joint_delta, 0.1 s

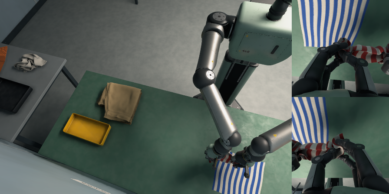R joints 92 3 -117 54 -69 17 -132, 645 -60 139, 0 0 -100, 10 -99 0, 1, tips 0 -9 144, 23 -4 143, 0 10 147, -23 -5 142. L joints 91 8 -112 60 -72 11 -120, 630 78 138, -1 0 -100, 10 -100 0, 0, tips 0 5 143, 23 9 140, 0 -12 146, -23 11 140. Torso joints 821. Base. Camera 937 -235 1280, -41 -25 -88, -35 93 -10

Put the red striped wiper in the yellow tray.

R500500498497500501498499t500525484i500494497m500483493r500495497 L500499499498499500499500t500479486i500501499m500517494r500501499 B507455496
